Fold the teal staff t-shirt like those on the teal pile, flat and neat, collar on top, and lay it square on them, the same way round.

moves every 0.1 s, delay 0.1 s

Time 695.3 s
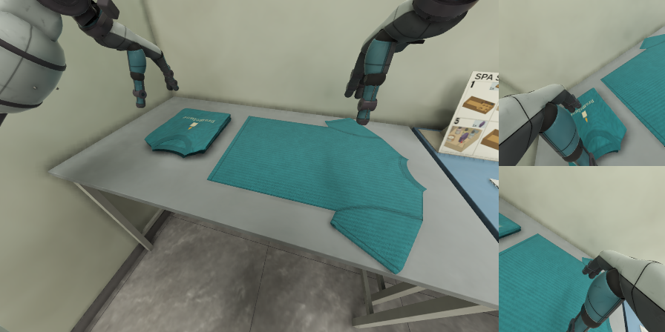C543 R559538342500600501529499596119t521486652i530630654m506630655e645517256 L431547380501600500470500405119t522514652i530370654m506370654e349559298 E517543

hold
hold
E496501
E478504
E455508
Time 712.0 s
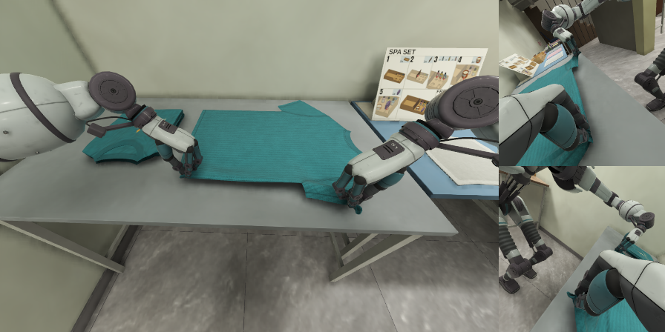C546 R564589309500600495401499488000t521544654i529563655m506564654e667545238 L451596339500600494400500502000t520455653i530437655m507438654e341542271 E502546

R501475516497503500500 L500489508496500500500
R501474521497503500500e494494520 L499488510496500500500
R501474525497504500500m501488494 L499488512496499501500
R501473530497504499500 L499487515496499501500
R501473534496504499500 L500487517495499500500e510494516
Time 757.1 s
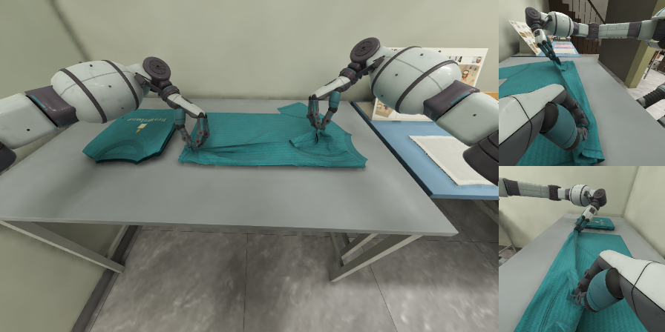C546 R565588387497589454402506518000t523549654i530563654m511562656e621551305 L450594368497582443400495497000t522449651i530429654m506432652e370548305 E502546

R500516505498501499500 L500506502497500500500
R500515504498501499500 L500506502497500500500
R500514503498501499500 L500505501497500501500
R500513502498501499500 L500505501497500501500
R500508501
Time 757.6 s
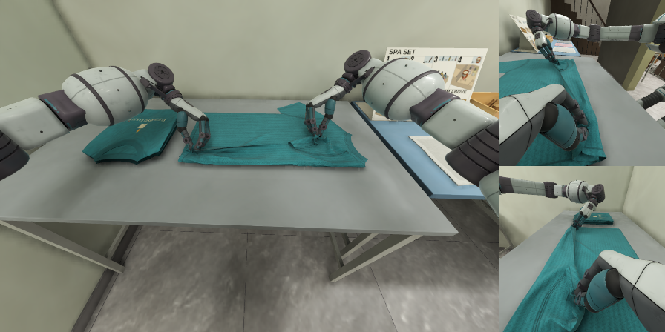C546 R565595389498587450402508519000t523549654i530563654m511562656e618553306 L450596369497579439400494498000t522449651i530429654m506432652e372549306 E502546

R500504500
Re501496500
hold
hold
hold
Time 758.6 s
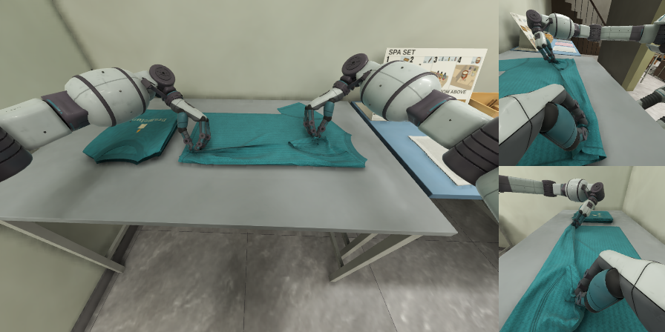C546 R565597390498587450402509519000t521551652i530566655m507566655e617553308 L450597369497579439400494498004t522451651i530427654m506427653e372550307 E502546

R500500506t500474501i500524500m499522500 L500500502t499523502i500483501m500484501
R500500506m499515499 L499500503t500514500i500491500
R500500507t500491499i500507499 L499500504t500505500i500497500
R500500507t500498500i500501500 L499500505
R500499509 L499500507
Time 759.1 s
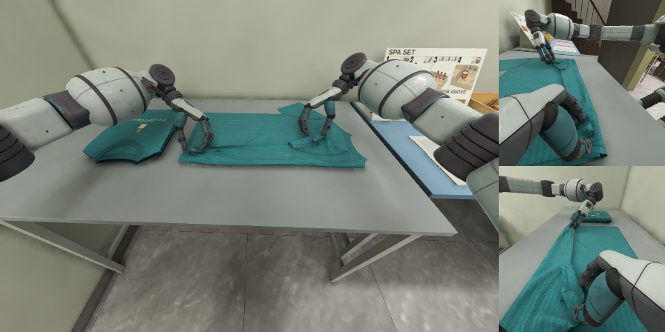C546 R565597393498587450402509519043t521526653i530590654m506589654e613553310 L450597371497579439400494498043t521474653i530411655m506411654e374550308 E502546

R501499510 L498499509e506496505
R500498512t500501500 L498498512
R501497513 L498496514
R500494514 L499494516
R501491514 L498492517
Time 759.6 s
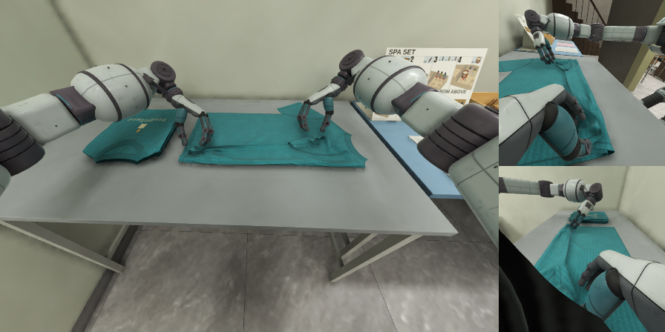C546 R566595399498586450402508519042t521527653i530589655m506590654e604550315 L449595377497579438400494497043t521474653i530411655m506411654e379549311 E502546

R500487513 L498488516
R500484510 L498485514
R500482507 L499483511
R500483503 L500483508e507489505
R500490501 L501489504
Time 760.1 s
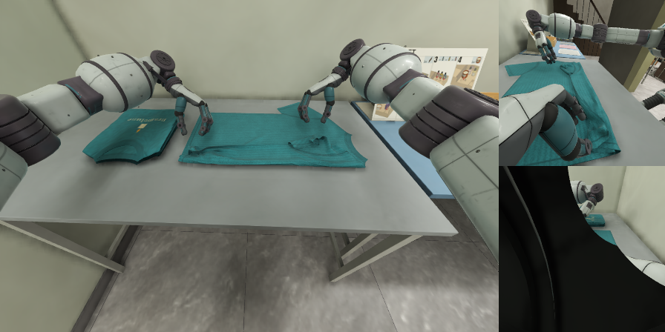C546 R566587404498586450402509519042t521527653i530589655m506590654e595544320 L448588383497579438400494497043t521474653i530411655m506411654e385545315 E502546

L500496501500500500500
hold
hold
R500500500502501499500 L500500500502499500500
R500500500504502499500 L501499500505498500500
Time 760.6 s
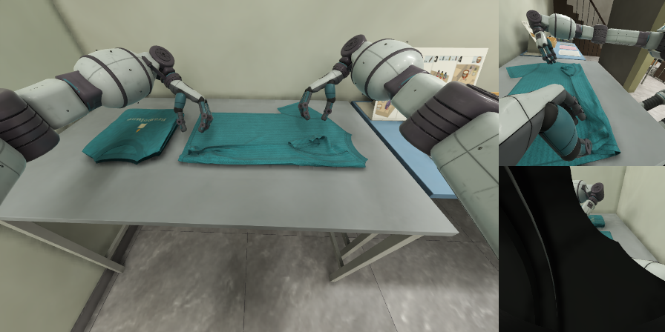C546 R566586404498587450402509520042t521527653i530589655m506590654e596544319 L448587384497579439400494497043t521474653i530411655m506411654e384544315 E502546

R501499499505503499500e524500489 L501498499507496501500
R501498498506504499500 L501497499509495501500
R501498498509505499500 L501497499511494501500
R501499498511506499500 L501498498513493502500
R501499497512508498500 L502497498515492502500
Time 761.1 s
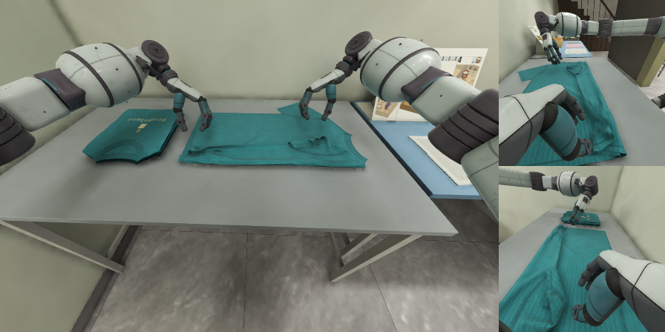C546 R566586404498593463404509528042t521527653i530589655m506590654e611545312 L449587384500588453401493487043t521474653i530411655m506411654e374542309 E502546

R501498497513508498500 L502496498517491502500
R501498496514508498500 L502496497518491502500e470492475
R500498497514508498500 L502497497518491502500e472492475
R500498497513508498500 L502498498517492501500
R500498498512507499500 L502499498515493501500
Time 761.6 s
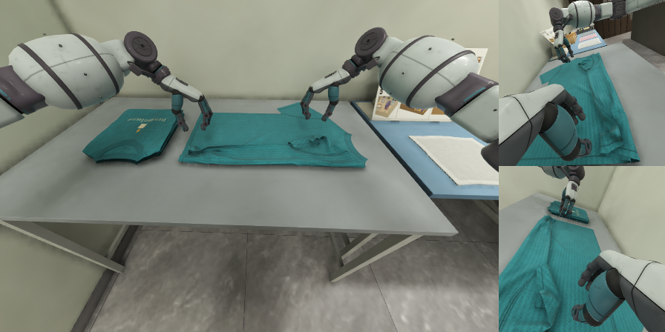C546 R566585404499599485410505543042t521527653i530589655m506590654e628547300 L450585385501598482405495470043t521474653i530411655m506411654e360539297 E502546

R501500498510506499500 L501499498512494501500
R501501499508505499500 L502499499510495501500
R500500499506504499500e512497489 L501499500508496500500
R499500499505502499500 L501500499506497500500e493497492
R500499500503501500500 L500500500504498500500
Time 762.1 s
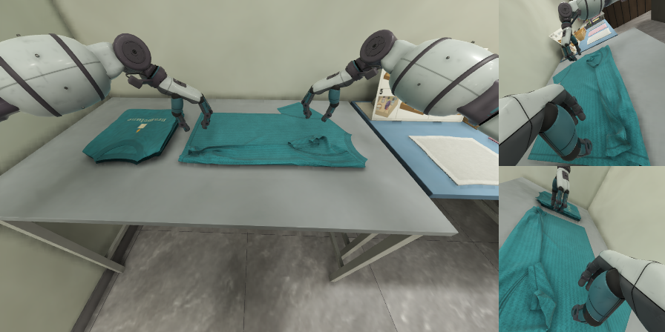C546 R566585403500600499414501550042t521527653i530589655m506590654e636546292 L451585384500600499408500462043t521474653i530411655m506411654e354538290 E502546

R500500500
hold
hold
R499500494500499500500t500501500i500499500m500499501 L499499494500501500500t500497500i500502500m500501500
R498499487500497500500 L499499487500502500500t500494500i500505500m500505500
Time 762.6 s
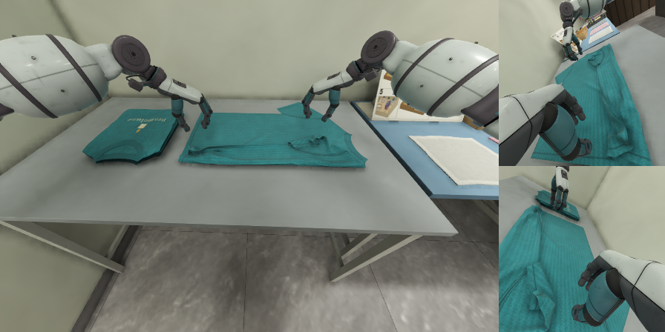C546 R566585403500600500414500550042t521527653i530589655m506590654e637547291 L451585384500600500408500462042t521473653i530411655m506411654e354538289 E502546

R498498481500496500500m500499500 L499498482500503500500t500494500i500505500
R498497478500495500500 L500498480499503500500t500495500i500505500m500505500
R498499475500494500500 L500499477499504500500t500499500i500501500m500501500
R497500472499492500500 L500500473500505500500t500493499i500505499m500502500e490498487
R497501469499491500500e512500486 L499500470500505500500t500498500i500502500m500502500e488498484
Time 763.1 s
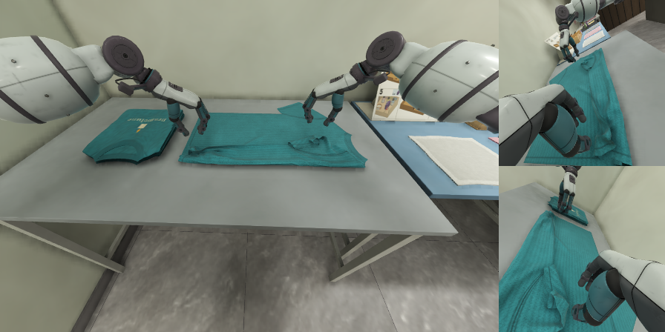C546 R565585393500600501410500543041t522528653i530588655m506589654e641548287 L450585374500600500406500467030t522467653i530417655m506417654e350538285 E502546

R496502466499489500500e512500485 L499501468499506500500t500495499i500504499e489499484
R497504466499488500500e511502485 L499503469499507500500t500502500i500499500e490501485
R496509468499488501500e509505488 L499507471499508500500e491503486
R496511473499488501500 L500510475499508500500e492504488
R497513477499488500500 L500511478499508500500
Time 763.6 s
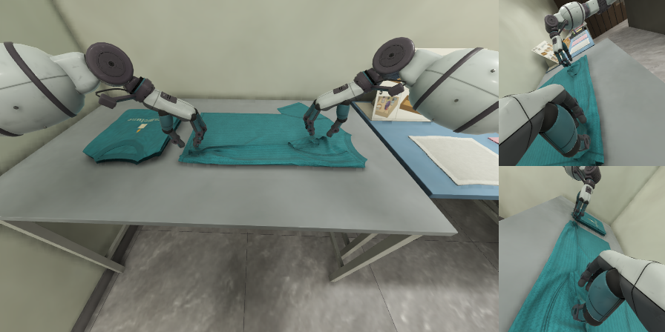C546 R563587375500600501403500522040t522528653i530588655m506589654e648549278 L450587358500600500402500480026t521465653i530419654m506419654e344539276 E502546

R498514482499488500500 L500512483499507500500
R498515486499489500500 L499513487499507500500
R498515491499490500500 L500513492499506500500
R498515495499491500500 L500513495500505500500
R499513498499493500500 L500512498500504500500
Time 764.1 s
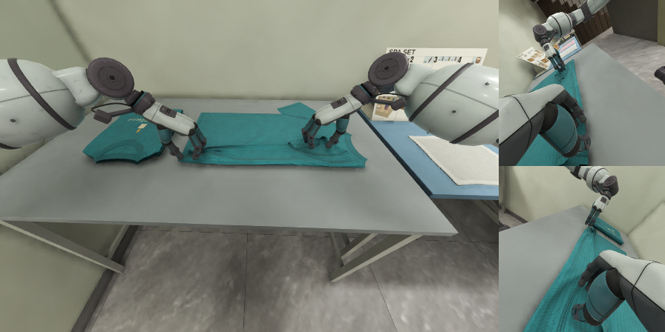C546 R562595368500600500400500503040t522528653i530588655m506589654e648553278 L450593351500600500400500491027t521465653i530419654m506419654e343541274 E502546

R500511499500494500500 L500510499500503500500
R500509499500495500500 L500508500499503500500
R500508501500496500500 L500507502
R499505507 L500505507500501500500
R498502513 L500503512
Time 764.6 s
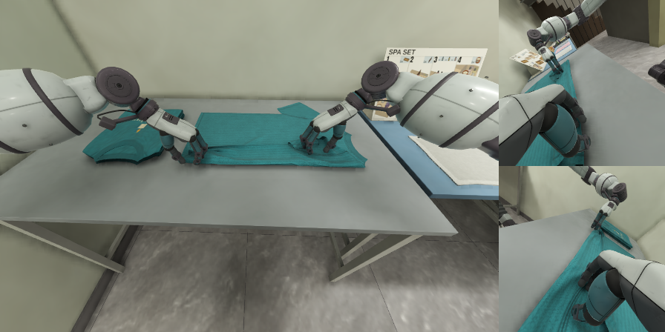C546 R562600369500600500400500495040t522528653i530588655m506589654e646555280 L450597352500600499400500495027t521465653i530419654m506419654e344543276 E502546

R497500517 L500502514
R498500518e490497513 L500503515e506498509
R498500517 L500503515
R498500517 L500502515
R498501516 L500502515i500499500
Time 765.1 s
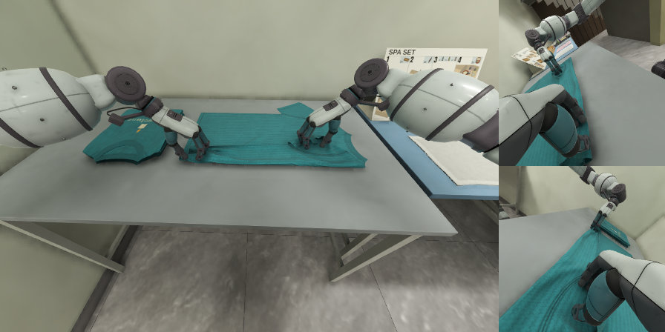C546 R561600377500600500400500495040t522528653i530588655m506588654e641555286 L450599360500600499400500495027t521465653i530419654m506419654e347544280 E502546

R497500517 L499501515t500496500i500502500m500501500
R498500517 L500501515t501492498i500505499m500503499
R497500517 L500501515t501490498i500506499m500504499
R498500517 L500502515t500494498
R497500517e489496512 L500502515t499500500i500501500m500501500
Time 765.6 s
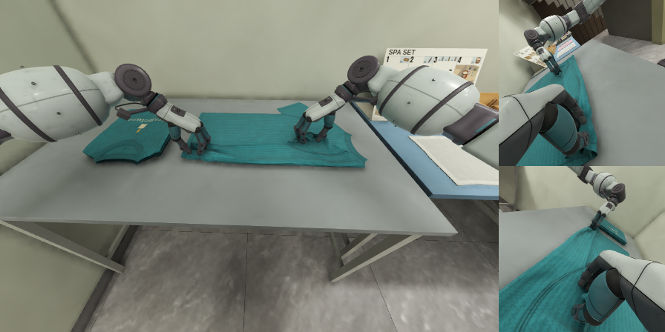C546 R559600386500600499400500495040t522528653i530588655m506588654e634556293 L450599368500600499400500495013t522456651i530424653m506422653e350545285 E502546

R498500517 L499501515t499503501i500499500e506498508
R498500517 L499500515t500504502i500498501
R498500516 L500499515i500498501
R498500516 L501501514t500502501m500500501
R497500517 L500500515
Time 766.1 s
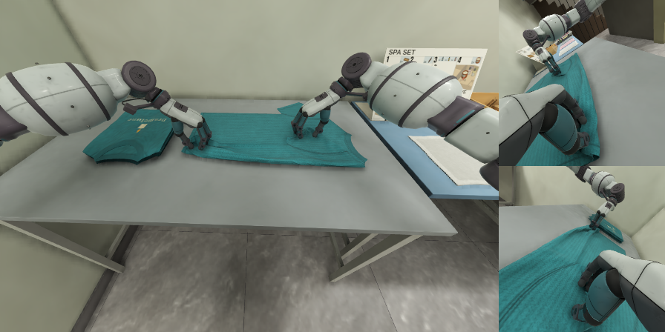C546 R558600394500600499400500495040t522528653i530588655m506588654e628554299 L450600375500600499400500495018t522460653i530422654m506422654e354545290 E502546

R497500517 L499500515
R497500517 L500500515m500501500
R498500517 L500500515
R498500517 L500500515
R498500517 L500500515e508497509
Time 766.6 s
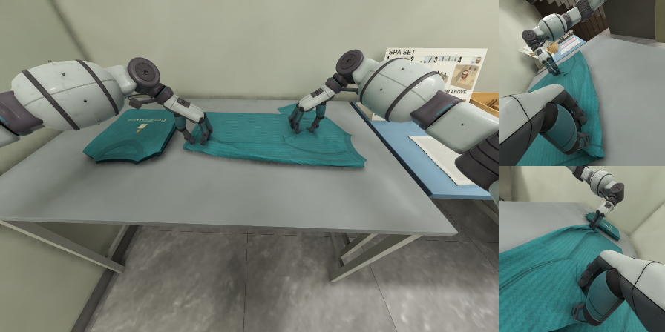C546 R557600402500600499400500495040t522528653i530588655m506588654e622554304 L450600382500600499400500495018t522461653i530422654m506423654e357546293 E502546

R498500517 L499500515
R498500516 L500498515
R499496516e485491510 L500496515
R499491515 L500492515
R500485514 L501486515
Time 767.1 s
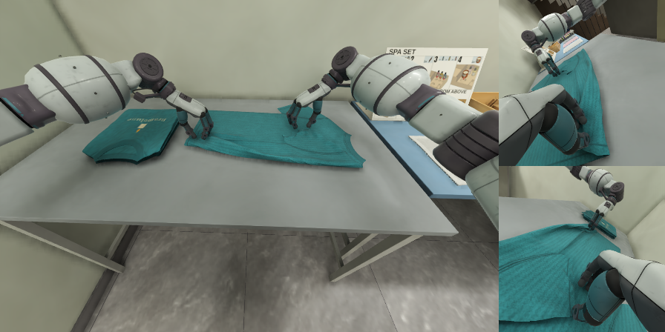C546 R556599411500600499400500495040t522528653i530588655m506588654e613552310 L450598390500600499400500495018t522461653i530422654m506423654e362545298 E502546

R500482512 L501482515
R501477511 L501478515t500503500i500499500m500497500
R501478510 L501478512t500504500i500497500m500496500e509489509
R501486506 L500485507t500504500
Lm500498500
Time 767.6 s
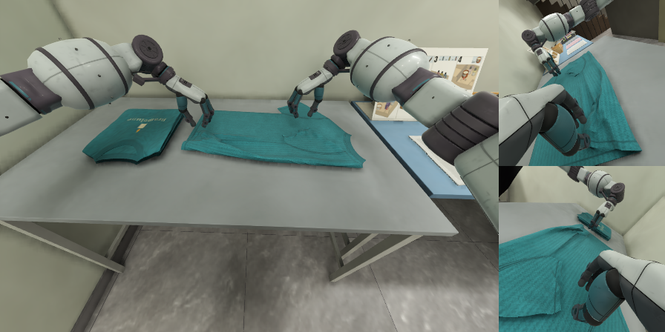C546 R557588417500600499400500495040t522528653i530588655m506588654e605545315 L450588397500600499400500495025t522464653i530419654m506420654e367540303 E502546

hold
R500500500
hold
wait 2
Lt500503500i500497500m500497500
L501500498500499500500t500505500i500495500m500495500
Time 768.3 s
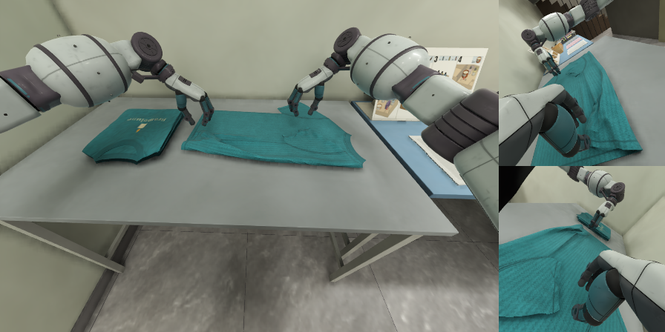C546 R557588417500600499400500495040t522528653i530588655m506588654e605545315 L450588397500600499400500495028t521466653i530418654m506418654e367540303 E502546

L502501496500498500500
L503502494500497500500
R500500500 L503502495500497500500
L503501495500497500500
L502502495500497500500
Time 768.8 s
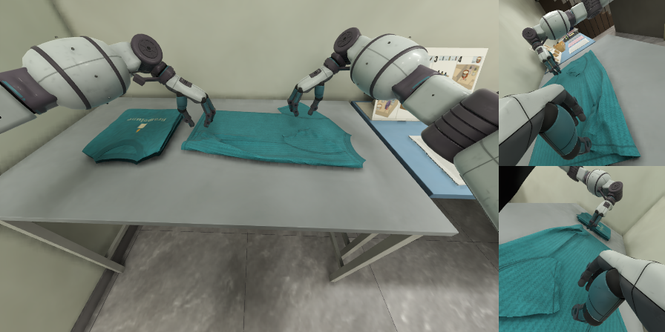C546 R557588417500600499400500495040t522528653i530588655m506588654e605545315 L451589394500600499400500491036t521470653i530414654m506414654e365540301 E502546

L502503495500497500500
L502504496500497500500
L502503496500497500500
L502503495500497499500
L502504496500497499500
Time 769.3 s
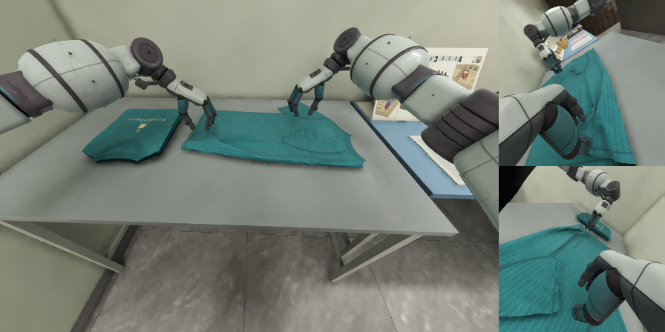C546 R557588417500600499400500495040t522528653i530588655m506588654e605545315 L452590392500600499401500486036t521470653i530414654m506414654e364541300 E502546

L502505496500497500500
L502505496500498500500
L502505497500498500500
L501505497500497500500
L501505497500497500500
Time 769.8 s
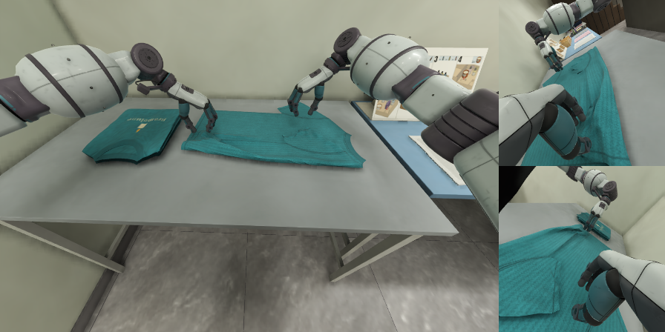C546 R557588417500600499400500495040t522528653i530588655m506588654e605545315 L453593390500600500402500481036t521470653i530414654m506414654e361542298 E502546

L501505497500497500500
L501506497
L501506497500498500500
L501506498500498500500
L500505498501497500500e496498496
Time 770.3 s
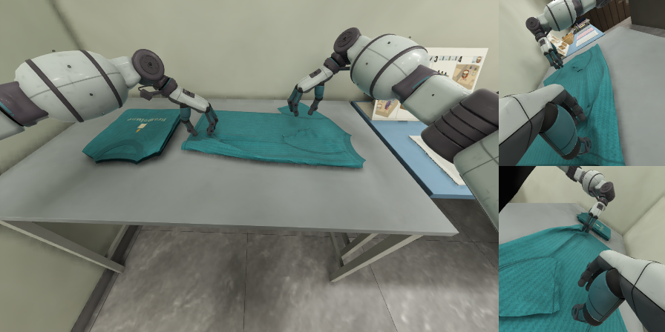C546 R557588417500600499400500495040t522528653i530588655m506588654e605545315 L454595389500600500403500476036t521470653i530414654m506414654e360543296 E502546

L500506498e497498497
L500505498500498500500
L501506499
L500505500500499500500
L500504500
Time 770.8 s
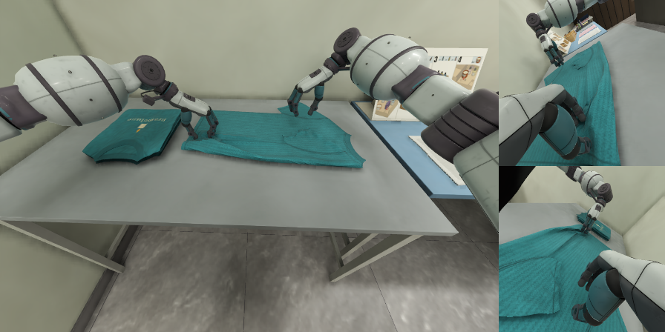C546 R557588417500600499400500495040t522528653i530588655m506588654e605545315 L454598388500600500404500474036t521470653i530414654m506414654e359543295 E502546

L500503500
L500503500
L500503500
L500503500
L500503500
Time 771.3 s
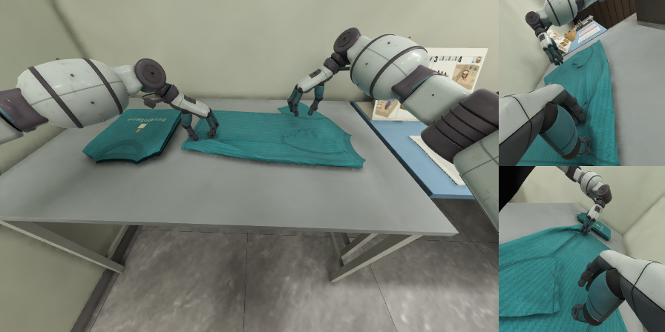C546 R557588417500600499400500495040t522528653i530588655m506588654e605545315 L454600388500600500404500473036t521470653i530414654m506414654e359543295 E502546

L500503500
hold
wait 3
L499500498500501500500
L498500496
L498500494500502500500
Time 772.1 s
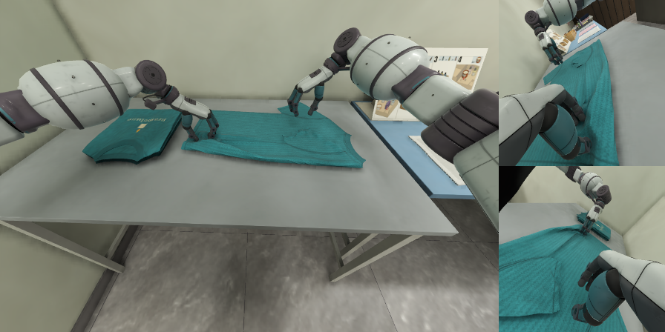C546 R557588417500600499400500495040t522528653i530588655m506588654e605545315 L454601388500600500404500474036t521470653i530414654m506414654e359544295 E502546

L497500493500502500500
L497500492500502500500
L496500491499502500500
L497500491499503500500
L497500492500503500500
